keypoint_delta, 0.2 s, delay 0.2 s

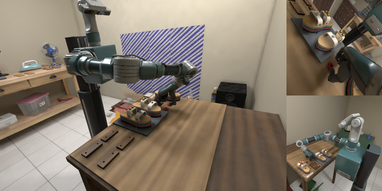R 92 359 672, -3 100 1, -99 -3 15, 23, tips 17 20 107, 17 73 108, 6 43 74, -9 40 66, -21 39 60. Base. Camera 390, -3 39 92, 100 9 0

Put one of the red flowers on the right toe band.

R500504500495499501504499502t500500500i500500501m500500500r500500500l500500500 B500500500
